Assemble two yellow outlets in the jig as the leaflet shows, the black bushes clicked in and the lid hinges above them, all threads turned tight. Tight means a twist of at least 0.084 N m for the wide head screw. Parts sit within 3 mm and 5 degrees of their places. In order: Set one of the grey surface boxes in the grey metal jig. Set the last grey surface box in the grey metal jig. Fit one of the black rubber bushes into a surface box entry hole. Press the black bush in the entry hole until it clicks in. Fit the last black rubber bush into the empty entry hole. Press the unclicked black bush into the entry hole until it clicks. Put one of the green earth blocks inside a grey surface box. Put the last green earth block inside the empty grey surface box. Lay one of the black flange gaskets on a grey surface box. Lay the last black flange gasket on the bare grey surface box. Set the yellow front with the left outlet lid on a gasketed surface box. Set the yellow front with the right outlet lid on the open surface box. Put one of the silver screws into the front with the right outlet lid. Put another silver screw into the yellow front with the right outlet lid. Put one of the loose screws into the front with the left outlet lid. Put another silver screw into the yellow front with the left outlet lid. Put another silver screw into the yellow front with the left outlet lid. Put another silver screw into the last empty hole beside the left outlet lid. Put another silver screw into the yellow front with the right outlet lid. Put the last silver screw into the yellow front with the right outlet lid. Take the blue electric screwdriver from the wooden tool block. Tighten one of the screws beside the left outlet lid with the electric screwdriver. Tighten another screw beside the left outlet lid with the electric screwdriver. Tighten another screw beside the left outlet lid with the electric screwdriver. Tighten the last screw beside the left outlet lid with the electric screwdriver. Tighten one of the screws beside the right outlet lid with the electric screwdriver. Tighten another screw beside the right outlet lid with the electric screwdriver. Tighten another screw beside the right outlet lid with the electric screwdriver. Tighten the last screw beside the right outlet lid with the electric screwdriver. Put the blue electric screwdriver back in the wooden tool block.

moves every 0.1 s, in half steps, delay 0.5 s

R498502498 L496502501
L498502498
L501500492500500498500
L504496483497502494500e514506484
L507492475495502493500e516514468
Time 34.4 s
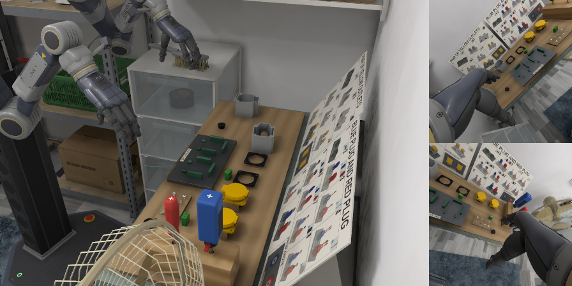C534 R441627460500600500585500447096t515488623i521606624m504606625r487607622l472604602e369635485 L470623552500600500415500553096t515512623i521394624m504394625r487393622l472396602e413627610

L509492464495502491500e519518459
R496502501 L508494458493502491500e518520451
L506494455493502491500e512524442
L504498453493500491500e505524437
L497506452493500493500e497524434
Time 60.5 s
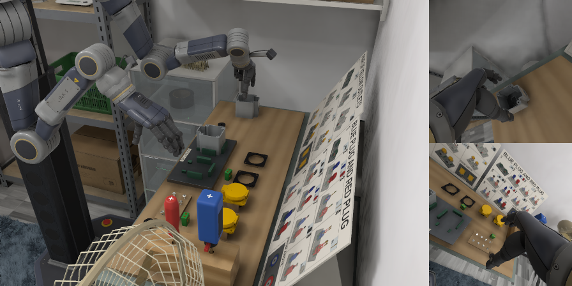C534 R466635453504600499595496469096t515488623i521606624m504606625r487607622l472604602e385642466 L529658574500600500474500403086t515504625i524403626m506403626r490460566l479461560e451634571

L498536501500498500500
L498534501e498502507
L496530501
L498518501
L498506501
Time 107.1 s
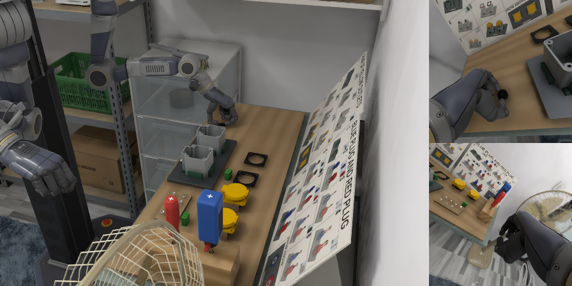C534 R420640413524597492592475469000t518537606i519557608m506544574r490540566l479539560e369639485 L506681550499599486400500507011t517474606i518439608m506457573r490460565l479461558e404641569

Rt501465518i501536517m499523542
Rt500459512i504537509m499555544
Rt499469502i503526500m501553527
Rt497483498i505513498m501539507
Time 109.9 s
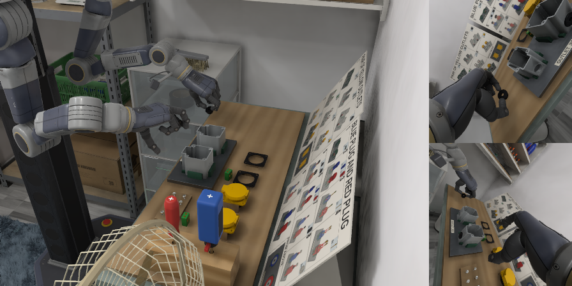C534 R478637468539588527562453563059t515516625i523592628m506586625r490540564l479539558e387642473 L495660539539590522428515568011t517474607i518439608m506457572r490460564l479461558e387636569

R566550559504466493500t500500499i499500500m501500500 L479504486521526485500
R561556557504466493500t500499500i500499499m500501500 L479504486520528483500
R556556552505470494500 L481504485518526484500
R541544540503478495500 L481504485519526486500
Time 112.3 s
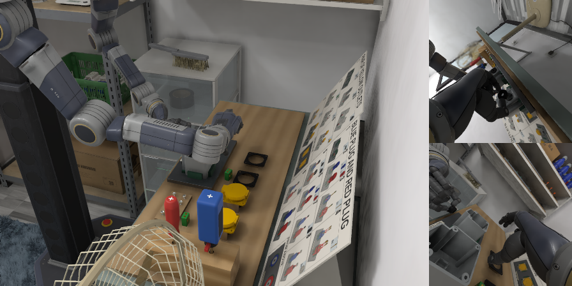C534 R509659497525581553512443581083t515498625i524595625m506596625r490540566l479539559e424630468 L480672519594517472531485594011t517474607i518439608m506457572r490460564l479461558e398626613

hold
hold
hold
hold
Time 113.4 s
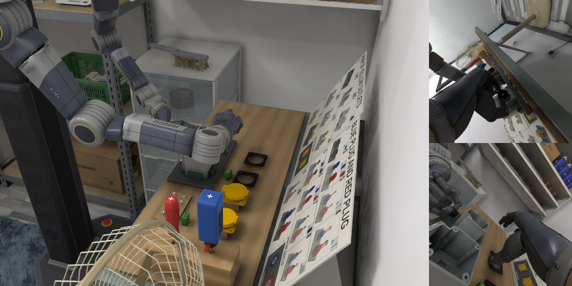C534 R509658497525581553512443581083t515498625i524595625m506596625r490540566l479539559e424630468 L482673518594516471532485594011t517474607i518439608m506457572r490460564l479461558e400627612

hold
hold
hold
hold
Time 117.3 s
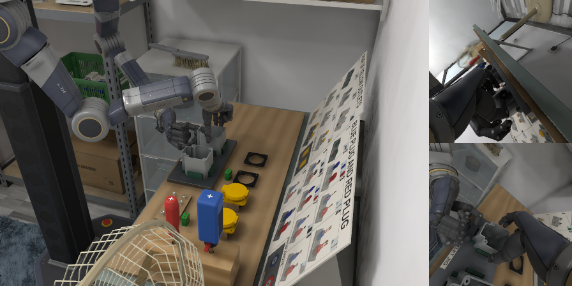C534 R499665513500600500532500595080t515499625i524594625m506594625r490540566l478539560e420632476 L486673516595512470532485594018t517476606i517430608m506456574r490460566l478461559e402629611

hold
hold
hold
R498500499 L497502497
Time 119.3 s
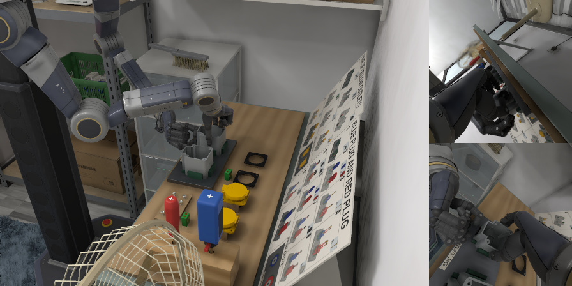C534 R499667513500600500532500595063t515508625i524586625m506586625r490540566l479539560e420632476 L485673516595512470532485594008t518471606i518438608m506456574r490460566l478461559e402629611

Rt503540490i498476497m499477495r500500497l500500498
Rt502532494i498480498m500481497r500500497l500500498 Lt500497500
Rt501524497i499484499m500485498l500500498 Lt501498498i501504498m500500499r500500499
Rt501515498i499489499m500490498r500501497l500501498 Lt500499500i500501500m500501500r500500501
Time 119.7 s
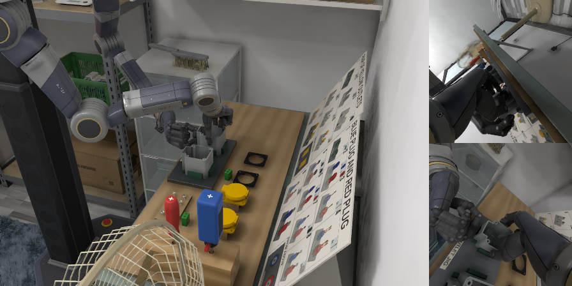C534 R499667513500600500532500595059t515510625i524585625m506585625r490540562l479539556e420632476 L485673516595512470532485594003t518467606i518443608m506456574r490460566l478461559e402629611

Rt500510499i500491499m500492499 Lt500497498i501504498m500500499r500500499
Rt500508499i500492499m500493499l500501499 Lt501491496i502508496m500500497r500500497l501499498
Rt501515499i499489500m500490499r499502499l500501499 Lt500500501i500498501m500500501r499500500l501500500
Rt502526497i499485499m499485498r499502500l500501500 Lr500500501l500500501
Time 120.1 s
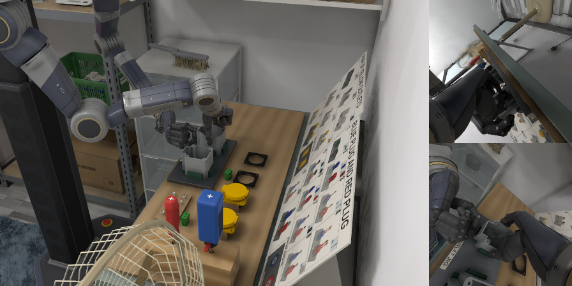C534 R499667513500600500532500595060t515510625i524585625m506585625r490540559l479539553e420632476 L485673516595512470532485594000t518464606i519443608m506456574r490460566l478461559e402629611

Rt502534494i498481498m499482496l500501500 Li498496502m500500502r500500502
Rt502535494i498480498m499481496r500501500
Rt502534494r500501499
Rt502532494i499481497m500482496 L498504501
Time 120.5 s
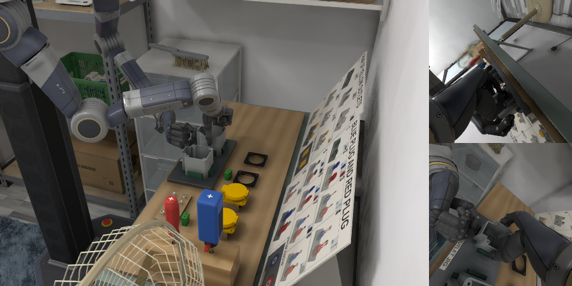C534 R499667513500600500532500595061t515508624i524584625m507584625r490541557l479540551e420633476 L485673516595512470532485594000t518460605i521448606m506457572r490460564l479461558e402629611

Rm500483496 L501504502
Rt502530495i499482498 L504504499
R497504497t502528496i499484498m500484497 L505502496
Rt502525497i499485499m500486498l500500499 L505502496
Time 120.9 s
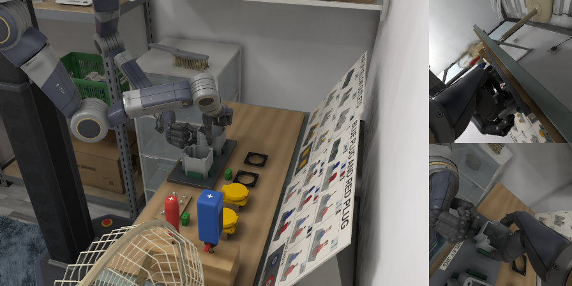C534 R499667513500600500532500595060t515509625i523584626m506584625r490543557l478541551e420633476 L485673516595512470532485594000t518462606i519444608m506457574r490460566l478461560e402629611

R497506497t501523498i499486499m499487498 L503502497
R497508497t501521498i499487499m499488498 L503502497
R497510497 L507502496
R497512497t502527496i499484498m500485497 L509502495
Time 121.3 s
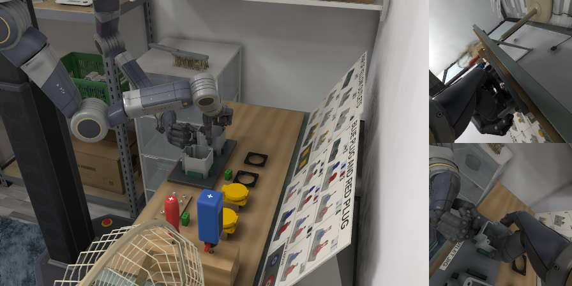C534 R499667513500600500532500595060t515509625i524584625m506584625r490543556l478541551e420633476 L486674516595512470532485594000t518462606i519444608m506457574r490460566l478461560e403629611

R497514497t502530495i499482498m500483496 L511500495
R494514495t503531495 L515500493t499501501
L519500492t499501502
L520500492t500501501
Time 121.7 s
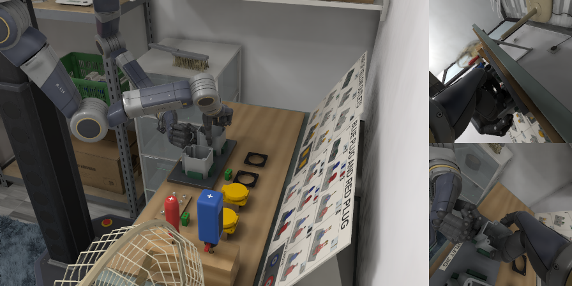C534 R499667513500600500532500595060t515509625i524584625m506584625r490543556l478541551e420632476 L487674516594512470532485594000t518462605i519444607m506457574r490460566l478461560e404630610

R493514498 L522500491t500497500i500502500m500500499r500500499l501500499
Rt503529496i499483498m500484497 L526500490t501493498i501506498m500500497r500500497l501500497
L529500491t502489496i502510496
L531500493t502489496i502510496m500500497r500500497l501500497
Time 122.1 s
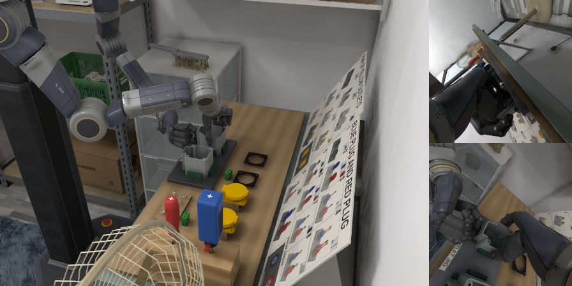C534 R499667513501600500532500595060t514509624i524584625m506584625r490543556l478541550e420632476 L488674516594512469532485593000t517462605i519444606m506457574r490460566l478461560e405630610

Lm500500497r500500497l501500497
L529500493t501491497i500508498m500500497
Lt502492498m500500497r500500497l500500498
Li501507499m500500497l500500498
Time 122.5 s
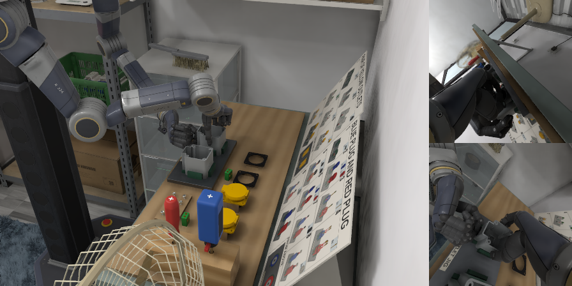C534 R499667513501600500533500594060t514509624i523584625m506584625r490543556l478541550e420633476 L488674515594512469533485593000t518459602i521447603m506457571r490460563l479461557e406630610

Rt505528496 Lm500500497r500499497l500500498
Lm500500497l500499498
Lm500500497
Lt501493498m500499498r499499499
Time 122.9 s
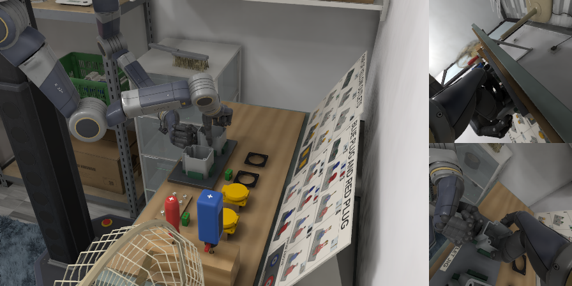C534 R499667513501600500533500594060t513509624i523584625m506584625r490543556l478541550e420633476 L489674515594512469532485593000t518458602i520447603m506456568r490460560l479461554e406630610

Ll500499499
Lm500499499r500499499
Lr500499499l500499499
hold
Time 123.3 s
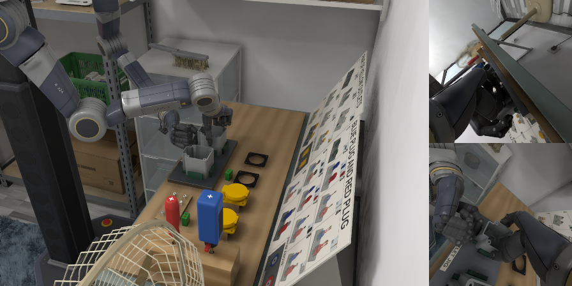C534 R499667513501600500533500594060t513509624i523584625m506584625r490543556l478541550e420633476 L489674515594512469532485593000t518458602i520447603m506456564r490459557l479460552e406630610

Lr500498499
R493512498t506528496m500484497 L524500495
R493510498e498500507 L520500496
R495506497e500500508 L512500498
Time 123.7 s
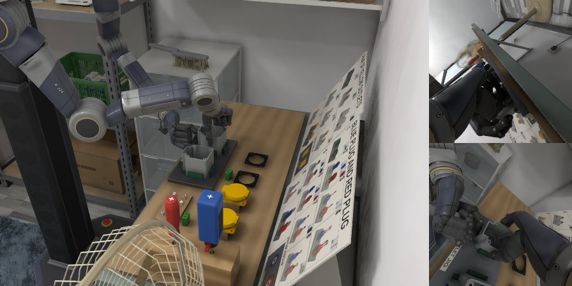C534 R499667513501600500533500594060t513509624i523584625m506584625r490543556l478541550e420633476 L489674515594512469532485593000t518458602i520447603m506455563r490458556l478458551e406630609

R495502497 L504500501i500506499
L497500503t501494498i500506499
R495500497 L485500507t501496499i500505500
L473500508t501497499i500503500
L471500507t500504502i499496502m500501508r500503507l501502506e488488514
L476500505i499496502
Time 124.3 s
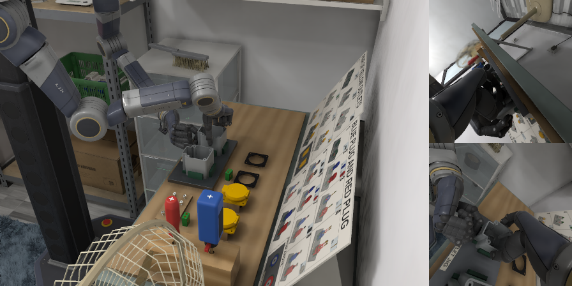C534 R499667513500600500533500595060t515509624i523584625m506584625r490543556l478541550e420632477 L488674515594512470532485594000t517458603i520447604m506455563r490457556l478458551e405630610

L485500500m500501507
L492502500r500500502
Lm500500502r500500502l500500502
Lm500500502
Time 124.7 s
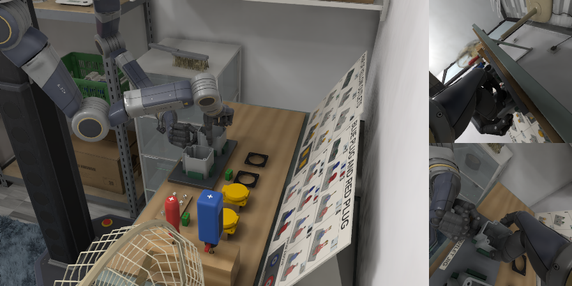C534 R500667513500600500532500595060t516509625i524584625m506584625r490543556l478541550e420633477 L485674517595512470532485594000t517459605i519448606m507455563r490457556l478459551e402628611

Lm500500502r500500502l500500502
Lm500500502r500500502
Ll500500501
hold
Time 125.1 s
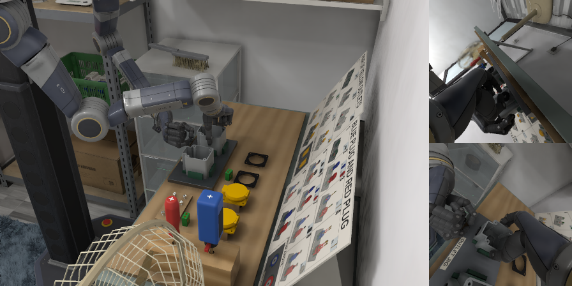C534 R499667513500600500532500595060t516509625i524584625m506584625r490543556l478541550e420633477 L483674518595512470532485594000t517462606i519444608m507457571r490459563l479461557e400628612

hold
Rt501517499i499490500m500491499
Rt500503500i500498500m500498500
Rt500499500i500501500m500501500
Rt500497500i500502500m500502500
Rt500496500i500503500m500503500
Rt500494500i500505500m500505500r500499501l500499501
Rt500491500i500511500m500511500r500500503l501497503
Ri500508500m500508500r500499505l500499504
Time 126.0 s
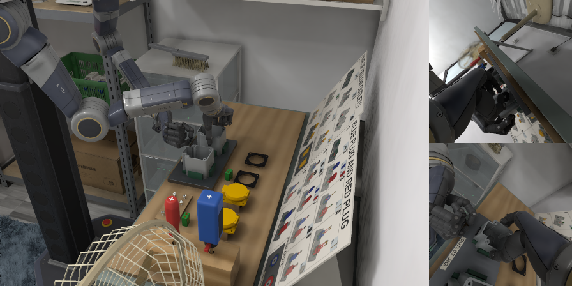C534 R499666513500600500532500595063t515508625i524586625m506586626r490543556l478541550e420633477 L483674518595512470532485594000t517463606i519444608m507457574r490459566l478461559e400628612

Ri500504500r500499503l501499503
Rr500497504l501500505
Rr500499504
Rm500499500r500499505l500500503
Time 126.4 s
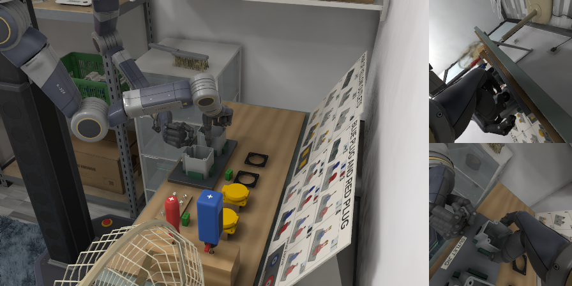C534 R499667513500600500532500595081t515499625i524595626m506595626r490543558l478539553e420633477 L483674518595512470532485594000t517463606i519444608m507457574r490459566l478461559e400628612

Rt500501500r500500502l500500502
Rr500500502
hold
R498494499
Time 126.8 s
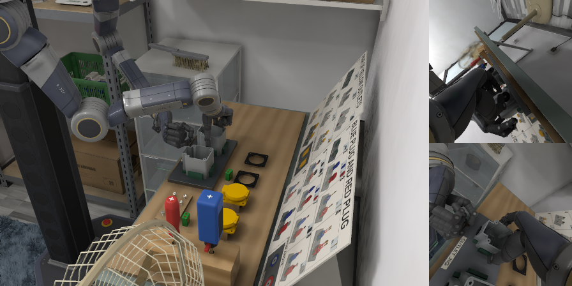C534 R499667513500600500532500595085t515497625i524597626m506597626r490540563l479539557e420633477 L483674518595512470532485594000t517463606i519444608m507457574r490459566l478461559e400628612

R498478499
R498462499
R498452499
R498452499
R498462501
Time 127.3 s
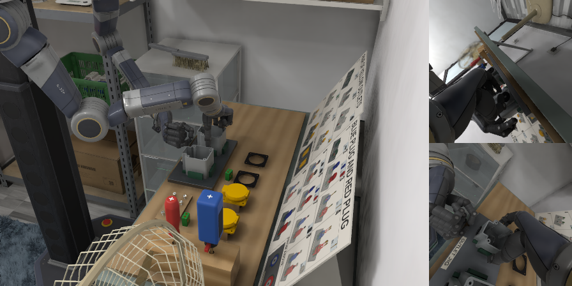C534 R499666513500600500532500595084t515498625i524597626m506596626r490540566l478539559e420633477 L483674518595512470532485594000t517463606i519444608m507457574r490459566l478461559e400628612

R498474501
R498488499
R499494498
hold
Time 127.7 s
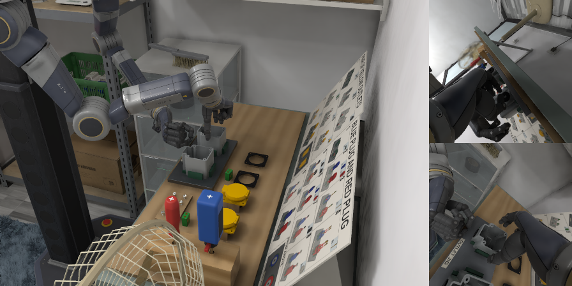C534 R499656513500600500532500595084t515498625i524597626m506596626r490540566l478539559e422631477 L483674518595512470532485594000t517463606i519444608m507457574r490459566l478461559e400628612

hold
hold
hold
Rt500498500i498502500m499489498
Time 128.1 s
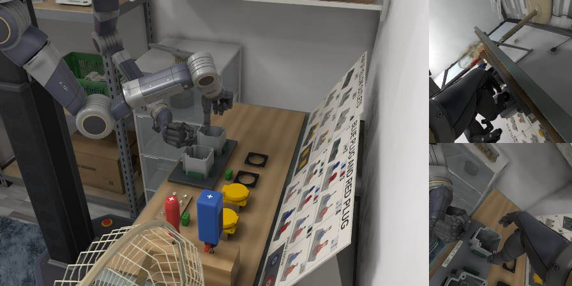C534 R499652513500600500532500595084t515498625i524597626m506596626r490540566l478539559e424630477 L483674518595512470532485594000t517463606i519444608m507457574r490459566l478461559e400628612

Rt500495499i495505499m498467487
Rt500492499i493507499m499452464
Rt500492498i494506498m501464458
Rt500495499m501483465
hold
Ri499501500m500498493
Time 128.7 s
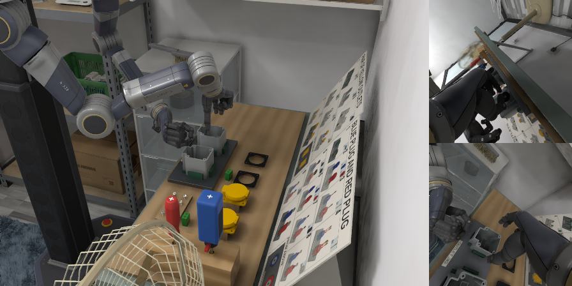C534 R499652513500600500532500595079t515496624i522599625m505581622r490540566l478539559e424630477 L483674518595512470532485594000t517463606i519444608m507457574r490459566l478461559e400628612

hold
hold
hold
R490504476502512499500t500506502i500494502 L481490506
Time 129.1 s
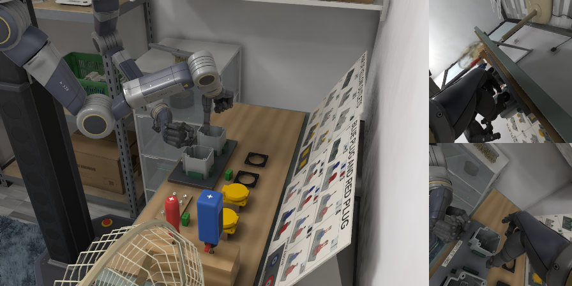C534 R499652513500600500532500595072t515488623i516605624m506544577r490540566l478539559e424630477 L483674518595512470532485594000t517463606i519444608m507457574r490459566l478461559e400628612

R485506452501526498500t500512502i500489502 L466478512501496504500
R483508438503534497500t500511501i500488501 L477476515502486512500
R482508434503536497500t500511500i500489500 L495480516501476518500
R482508434504538499500t500509499i500490499 L505482517503472522500
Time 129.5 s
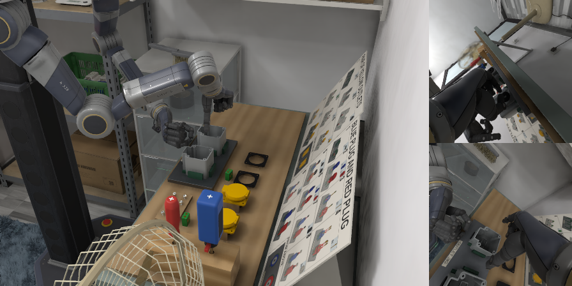C534 R499652513500600500532500595072t515488623i515606624m506543575r490540566l478539559e424630477 L483674518595512470532485594000t517463606i519444608m507457574r490459566l478461559e400628612

R484508434503538497500t500510500i500489500 L512482517501472525500
R484510434501536498500t500512500i500488500 L512484517501472525500
R484510436501536498500t500512500i500488500 L510484518499472525500
R483508436503536497500t500510500i500488500 L510482518497472524500
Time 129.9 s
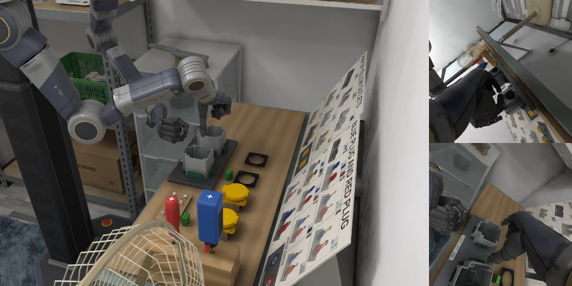C534 R497653502502600502550497586054t516499625i515593626m506543575r490540566l478539559e415636474 L479669521596518477526486596000t517463606i519444608m507457574r490459566l478461559e390625612

R482508434501538498500t500509500i500495500 L510484518497472524500
R483508436501538496500t500503500 L512484519495472525500
R484510436501536496500t500510498i501487497m500500499r500500499l501500499 L514482519491472524500
R484510436501536496500t500502500i500498500m500501500r500499500l501500500 L513484521488472522500
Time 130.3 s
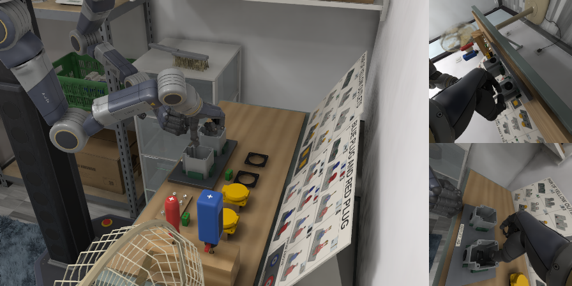C534 R493655488504600503573495568033t515512625i515579625m506543575r490540566l478539559e404639472 L481666526593536498507488599000t517463606i519444608m507457574r490459566l478461559e379625601

R483508436501536496500t501512498i501489498m500500499r500500499 L513484521488472522500
R483508438501536496500t500498501i499505501m500500501r500500501l500500501 L513484521488472522500
R483510438501538496500 L513484521487472521500
R483508438501538496500 L513484521487472521500
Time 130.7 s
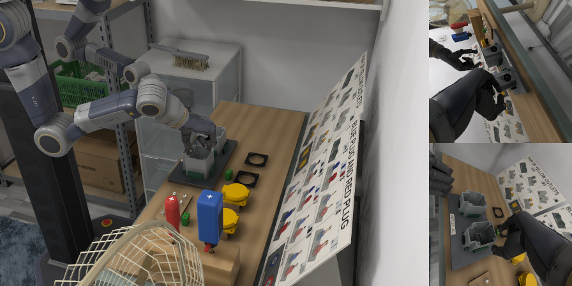C534 R489657471508600503591491541018t515523624i516569625m506543574r490540566l479539559e395641472 L484662531581556517485492598000t517463606i519444608m507457574r490459566l478461559e374627587

R483508436501536496500 L513484521486472521500
R484508436499536496500 L513484523486472521500
R485510438499536496500 L513486523486472521500
R484516442499536496500 L513486523485472519500
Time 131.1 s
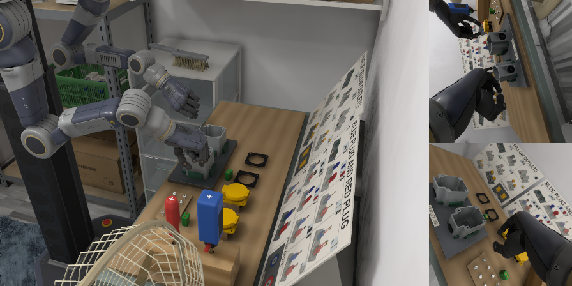C534 R487658459512599502598488518011t516528624i516565625m506543574r490540566l479539559e387642472 L486659536568569526467496594000t517463606i519444608m507457574r490459566l478461559e376630578

R486520448499532496500 L513484523485472519500
R490528467499520498500 L514484525485472519500
R495532489 L514486525482472518500
R498524499 L513486523480472517500
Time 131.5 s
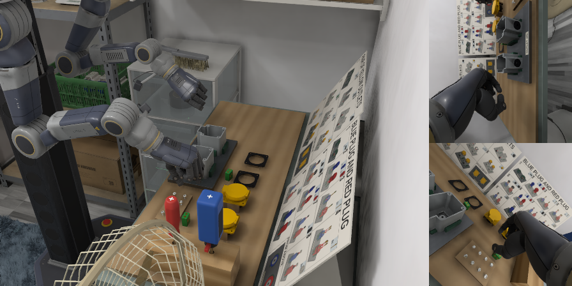C534 R483659444515599498598485490017t515524625i515569625m506543575r490540566l479539560e383642473 L488656541549582531448499585000t517463606i519444608m507457574r490459566l478461559e384635572

R498514501 L512486526479472515500
L513486528481472514500
L513486528479472515500
L512486526479472513500
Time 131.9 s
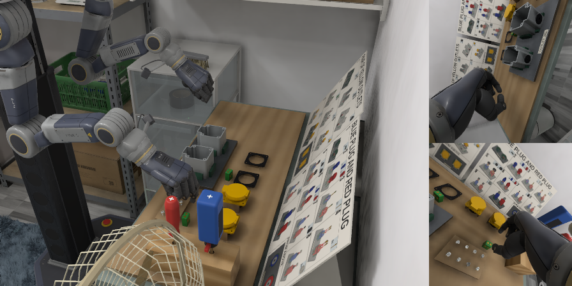C534 R481664435516599495594483471017t515524625i515569625m506543575r490540566l479539560e379642473 L491653546529591529431499572000t517463606i519444608m507457574r490459566l478461559e395639570

L512486526478472511500
L510488524480476510500
L508490520483480507500
L504494513489486504500
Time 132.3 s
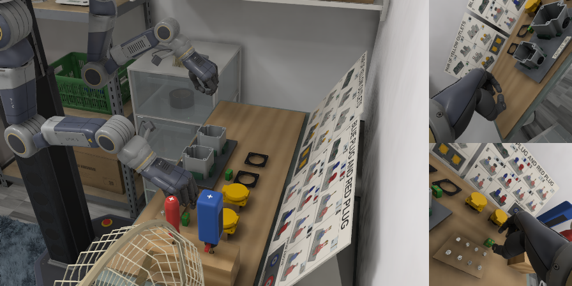C534 R481667435516599495594483471017t515524625i515569625m506543575r490540566l479539560e379642473 L494649551513597519417500555000t517463606i519444608m507457574r490459566l478461559e405641570

L502498506494492502500
R498502501 L499500502
hold
L498502501500500500500
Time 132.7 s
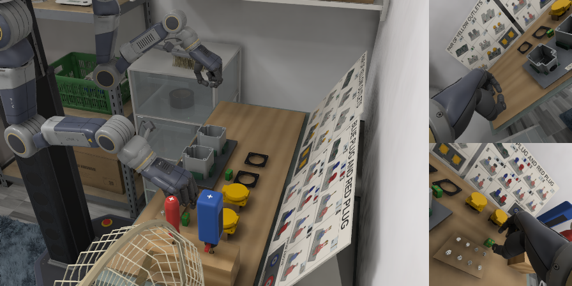C534 R481667435516599495594483471017t515524625i515569625m506543575r490540566l479539560e379642473 L496646555502600504407500538000t517463606i519444608m507457574r490459566l478461559e411642571

hold
hold
hold
hold
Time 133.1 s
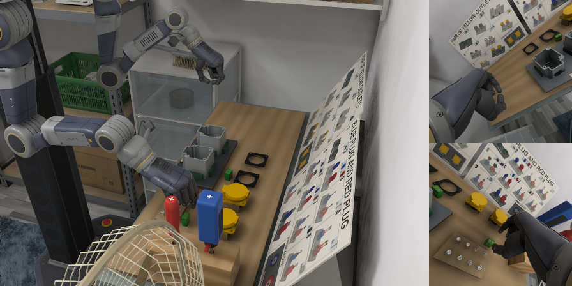C534 R481667435516599495594483471017t515524625i515569625m506543575r490540566l479539560e379642473 L497645557500600500406500533000t517463606i519444608m507457574r490459566l478461559e412642571

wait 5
R499502502
hold
hold
hold
R500512500500502500500
R500524500
R500528500
R500528500
R500526500
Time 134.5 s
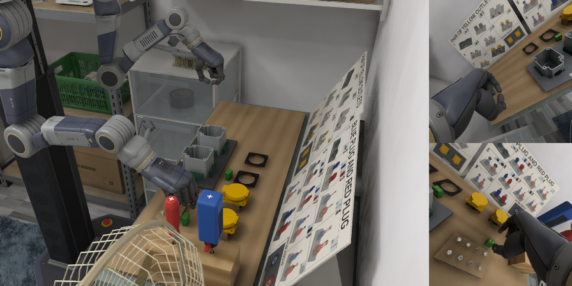C534 R481667435516599495594483471017t515524625i515569625m506543575r490540566l479539560e379642473 L497645557500600500406500533000t517463606i519444608m507457574r490459566l478461559e412642571

R500524500
R500514500
R498506501
hold
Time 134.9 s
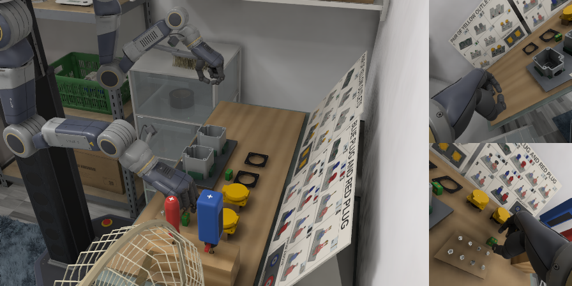C534 R481672435516599495594483470017t515524625i515569625m506543575r490540566l479539560e378642473 L497645557500600500406500533000t517463606i519444608m507457574r490459566l478461559e412642571

R498500501500502500500
hold
hold
hold
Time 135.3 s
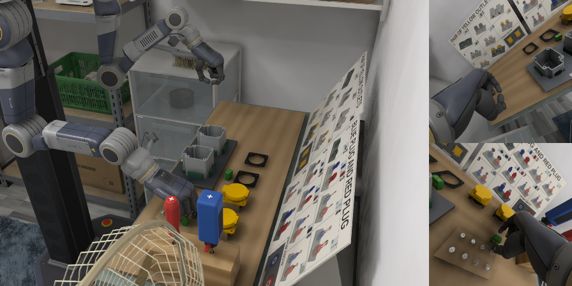C534 R482676435516599495594483470017t515524625i515569625m506543575r490540566l479539560e377642473 L497645557500600500406500533000t517463606i519444608m507457574r490459566l478461559e412642571

R498502501t500506500i500497500
Rt500507500i500496500
Ri500496500
Rt500505500i500496500
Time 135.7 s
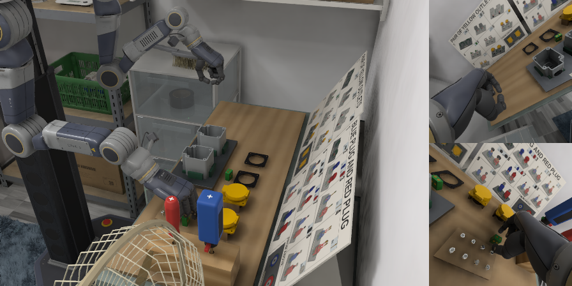C534 R482675435516599494594483469017t515524625i515569625m506543575r490540566l479539560e377642473 L497645557500600500406500533000t517463606i519444608m507457574r490459566l478461559e412642571

Rt500505500i500496500
Rt500505500i500495500
Rt500505500i500495500
Ri500495500
Rt500504498i500496498m500500499r500500499l500500499
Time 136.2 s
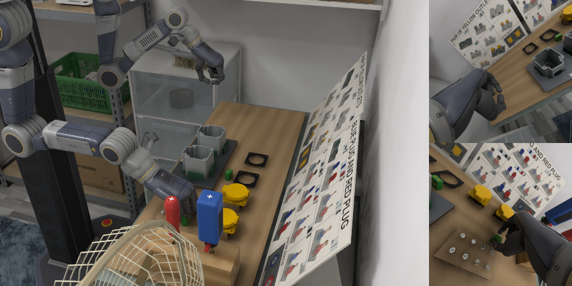C534 R482676435516599494594483469007t515532625i516565625m506543575r490540566l479539560e377642473 L497645557500600500406500533000t517463606i519444608m507457574r490459566l478461559e412642571

Rt500508497i501492497m500500497r500500497l500500498
Rt500509496l501500497
Rt500510497m500500497r500500497
Rt501509497m500500497r500500497l501501497
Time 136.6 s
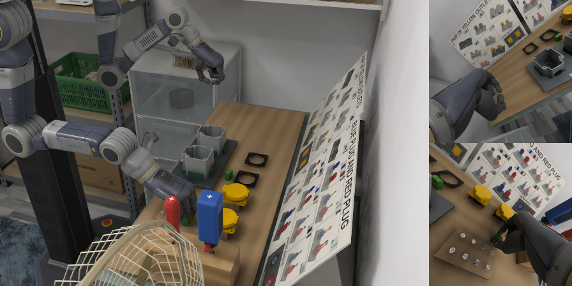C534 R482675435516599494594483469002t515535625i515562626m506543575r490540566l479539560e377642473 L497645557500600500406500533000t517463606i519444608m507457574r490459566l478461559e412642571

Rm500500497r500500497
Rm500500497r500500497l500500498
R498498501m500500497r500500497l500500498
R499478502
